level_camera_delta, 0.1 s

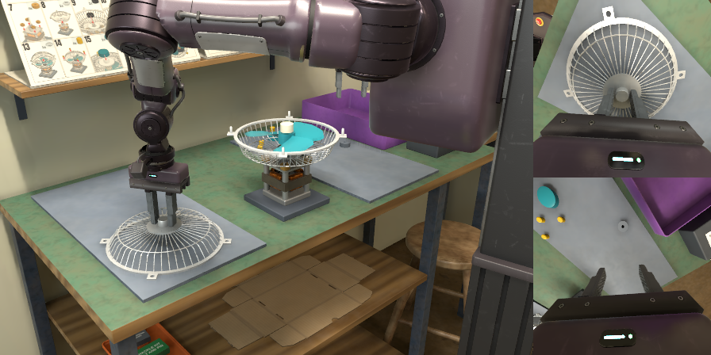R 232 395 1465, -1 100 0, 100 1 10, 60. L -219 524 974, 0 100 0, -96 0 28, 28. Base. Camera 589, 0 41 91, 100 1 0

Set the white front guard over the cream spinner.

R500500500 L500500500500500500472 B500500500
